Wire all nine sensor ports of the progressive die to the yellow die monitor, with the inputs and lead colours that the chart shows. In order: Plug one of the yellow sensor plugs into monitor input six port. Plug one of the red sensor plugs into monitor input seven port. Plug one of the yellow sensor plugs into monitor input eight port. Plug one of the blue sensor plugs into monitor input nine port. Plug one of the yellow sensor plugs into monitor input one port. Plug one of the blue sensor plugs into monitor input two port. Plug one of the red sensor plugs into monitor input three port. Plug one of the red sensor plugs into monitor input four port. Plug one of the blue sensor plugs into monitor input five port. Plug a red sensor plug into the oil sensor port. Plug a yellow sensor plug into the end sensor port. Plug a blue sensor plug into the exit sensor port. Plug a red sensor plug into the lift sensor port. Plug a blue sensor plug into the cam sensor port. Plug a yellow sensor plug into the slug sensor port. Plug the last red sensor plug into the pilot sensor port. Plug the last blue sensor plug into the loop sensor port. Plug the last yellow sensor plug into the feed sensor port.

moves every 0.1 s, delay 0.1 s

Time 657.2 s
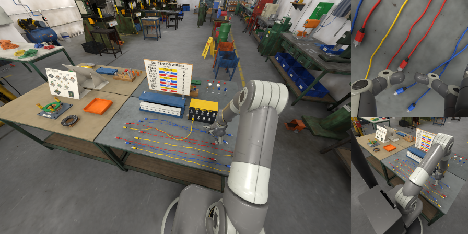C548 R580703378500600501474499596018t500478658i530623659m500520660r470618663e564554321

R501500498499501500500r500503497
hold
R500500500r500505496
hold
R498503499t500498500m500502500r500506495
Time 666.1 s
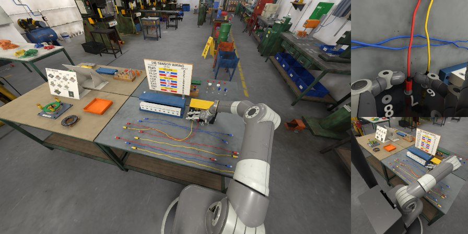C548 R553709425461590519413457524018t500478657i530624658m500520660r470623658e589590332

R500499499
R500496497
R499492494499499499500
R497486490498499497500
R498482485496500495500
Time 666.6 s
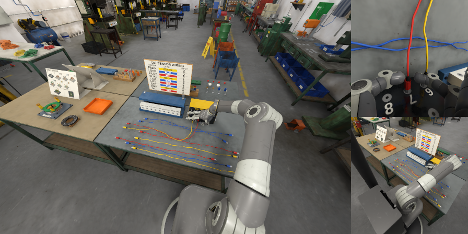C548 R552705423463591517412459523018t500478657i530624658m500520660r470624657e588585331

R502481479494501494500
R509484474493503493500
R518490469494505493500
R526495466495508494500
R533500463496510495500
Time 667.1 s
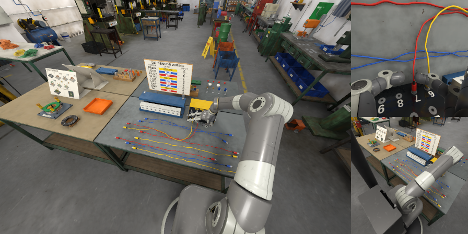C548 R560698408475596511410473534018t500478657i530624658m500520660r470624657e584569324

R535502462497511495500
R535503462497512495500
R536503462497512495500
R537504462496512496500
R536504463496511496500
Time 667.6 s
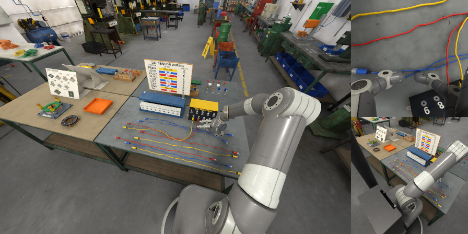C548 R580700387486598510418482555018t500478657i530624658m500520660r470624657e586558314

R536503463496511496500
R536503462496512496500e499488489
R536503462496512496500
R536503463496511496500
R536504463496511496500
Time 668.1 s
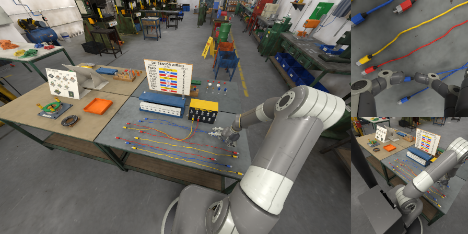C548 R600702365494600506432492573018t500478657i530624658m500520660r470624657e588552307

R533503466496511496500
R529502470496510497500
R522502477497507498500
R515502484498504499500
R508501491498503499500
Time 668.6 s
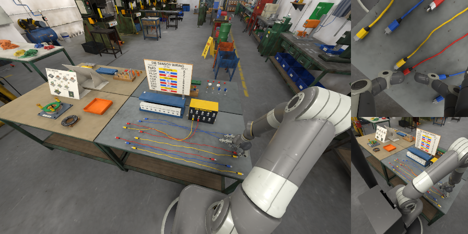C548 R614703351499600501444498583018t500478657i530624658m500520660r470624657e590550304

R503500497
hold
hold
hold
R498506499t500496500m500504500
R495513497
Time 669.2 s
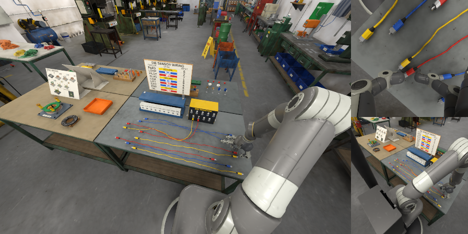C548 R615704350500600500445500584019t500478657i530624658m500520660r470624657e590551305

R493522496500501500500
R492528496
R493527497
R497522498501500499500
R499514499
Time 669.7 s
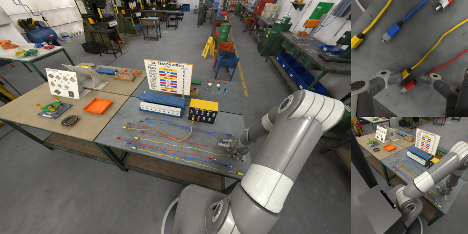C548 R611716348500600500446500584026t500475657i530624658m500524660r470624657e592559311

R499509499
R500504500
hold
Rt500499501
hold
Rt500505501m500497501
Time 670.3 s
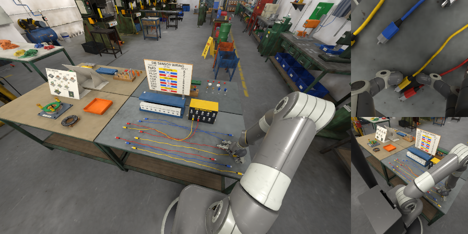C547 R611719348500600501446500584026t500474657i530624658m500523659r470624657e592560312

Rm500496501
Rm500496501
Rt500503500m500496500
Rt500503500m500495500
hold
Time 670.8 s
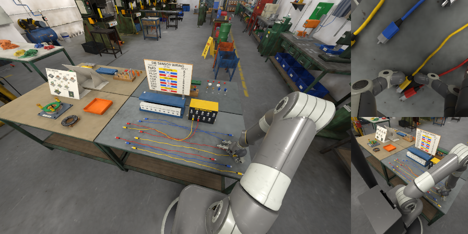C547 R611719348500600500446500584015t500480657i530624658m500518659r470624657e592560312

Rt500503501m500496501
Rt500498501m500496501
Rm500496501
Rm500495500
Rt500502500i500501499m500498499
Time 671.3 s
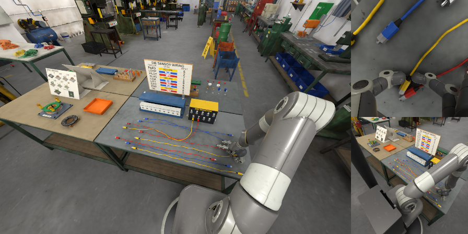C548 R611719348500600501446500584010t500480658i530624658m500513660r470624657e592560312

Rt500506498i500498502m500493496r500495505
Rt500509496i500494505m500489493r500493506
Rt500509496i500491507m500488493r500493506
Ri500490508m500490495r500490508
R500499499t500507497i500491507m500490495r500491507
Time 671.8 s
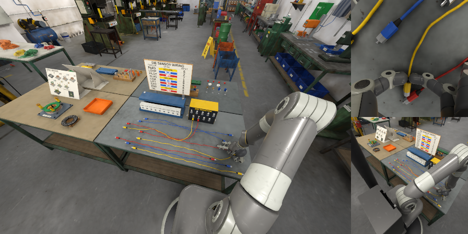C547 R611719349500600502446498584001t500484656i530617664m500509657r470617664e593560312

R501496498t500507497i500492506m500489495r500492506
R500490500t500508497i500493505
R497484503499499500500r500495503
R491480510501496501500t500506498i500497502m500492496r500497502
R486479518503493501500t500503499i500498501m500495498
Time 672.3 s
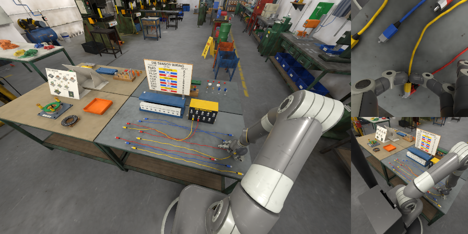C548 R609713350499600502444497583001t500485657i530609670m500509659r470608670e591555308

R478482527504490502500t500504499i500498501r500497502
R473487534505488504500i500498501r500498501
R471492538505487505500t500505497i500496502m500493496r500499500
R470494540506487506500t500506497m500491496r500499500
R468495540506487506500t500507496i500496502m500490494r500497502
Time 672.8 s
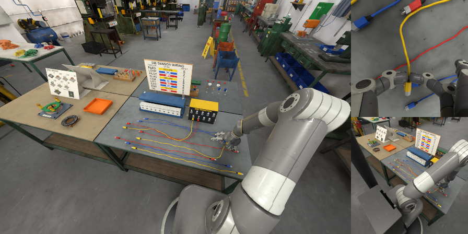C548 R594706369491599510427486567001t500485658i530603673m500509659r470605671e591555308

R468496540506486506500t500506497i500496502m500491495r500495503
R469496541506486507500t500505497i500496502m500492496
R470496541506487507500t500505498i500496502m500493497r500499501
R469496541506487507500t500506497i500497501m500492496r500499500
R469496540505486508500t500505498i500497501m500493497r500501499
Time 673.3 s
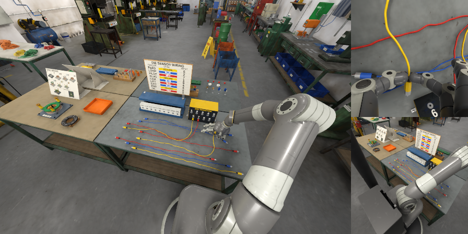C548 R577704392476596516415471544001t500485658i530598675m500509660r470601674e596565314

R470497540504487508500t500506497i500497501m500491496r500502499
R473499539504488507500t500507496m500490494r500499500
R478504534503490506500t500506497i500498501m500491495r500498501
R485509529502493504500t500505497m500492496r500499500
R493512522502496503500t500506497m500491496r500498501
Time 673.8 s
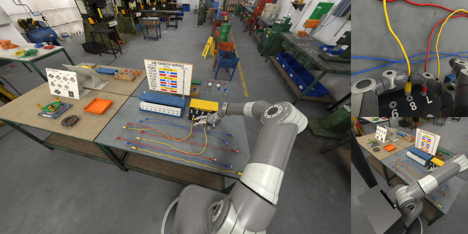C548 R564705412462591513412459524001t500485658i530595676m500509660r470600674e597582324

R498513516t500505498m500493497
R501511509t500505497m500492496r500497501
R501508505t500505497m500493496
Rr500498500
Rr500497501
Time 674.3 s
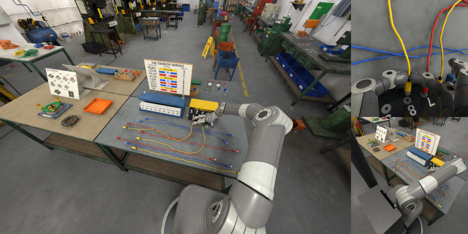C548 R563710417460591514412458522001t500485658i530594677m500509660r470597675e597589327

hold
R500500500
R500500501
R500500505
R500499509500501500500
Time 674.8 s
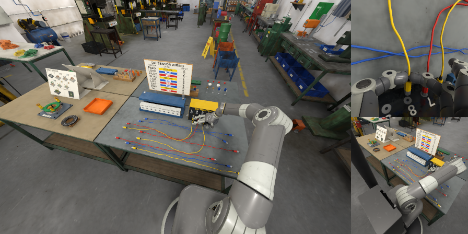C547 R563710418460591514412458522001t500485658i530594677m500509660r470595676e597590328

R501500509
R502500507
R502499506
R501500505
R501500505
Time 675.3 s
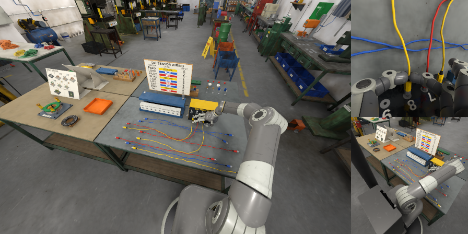C547 R564710421460591514412458523001t500485658i530594677m500509660r470595676e595592330

R502499505t500506497m500491495
R504498506t500507496m500490494
R504497507t500508496m500489494
R504498509t500508495m500487492
R504498510t500509495m500486492
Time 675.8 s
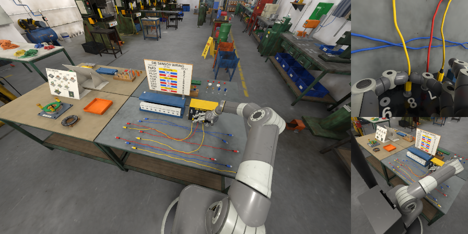C547 R564709423460591514412458523000t500485658i530594677m500509660r470595676e595593331

R504499508501500500500m500485491
R503499505
R502498503
R501498501
R501498499
